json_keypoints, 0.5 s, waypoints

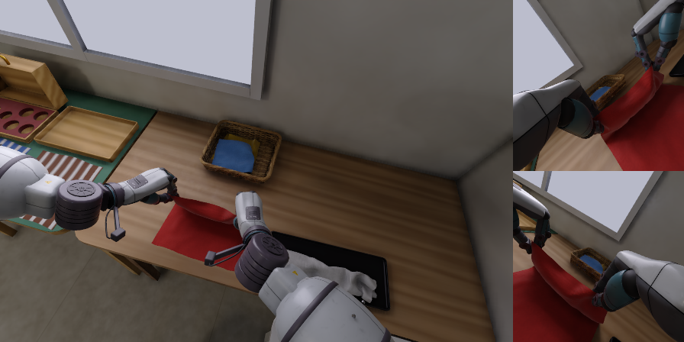R 726 -50 115, 23 23 -95, 85 42 31, 0, tips 20 47 154, 30 63 155, 5 60 154. L 684 170 101, 32 -9 -94, -92 19 -33, 0, tips 20 -51 154, 31 -63 155, 6 -61 154. Base. Camera 447 -190 777, 54 22 -81, 46 -89 7
{"right": {"points": [698.3, -76.6, 228.1, 717.6, -53.8, 111.4, 734.7, -45.3, 117.6], "thumb": [20.4, 47.1, 154.4], "index": [30.1, 63.2, 155.1], "middle": [5.4, 59.7, 154.2]}, "left": {"points": [645.4, 180.5, 214.3, 674.5, 171.9, 97.7, 693.0, 168.1, 104.4], "thumb": [19.9, -51.3, 153.8], "index": [30.8, -62.8, 155.0], "middle": [6.5, -60.8, 154.0]}, "base": [0.0, 0.0, 0.000]}

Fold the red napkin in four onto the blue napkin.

{"right": {"points": [650.8, -82.3, 205.5, 681.8, -57.6, 91.8, 698.3, -49.4, 99.8], "thumb": [22.4, 59.1, 150.3], "index": [29.5, 56.3, 152.7], "middle": [6.2, 57.1, 153.1]}, "left": {"points": [606.9, 175.7, 195.8, 647.2, 169.7, 82.5, 665.4, 165.4, 91.1], "thumb": [23.2, -68.1, 148.0], "index": [29.4, -51.4, 150.8], "middle": [6.7, -57.8, 152.6]}, "base": [0.6, 0.1, 0.000]}
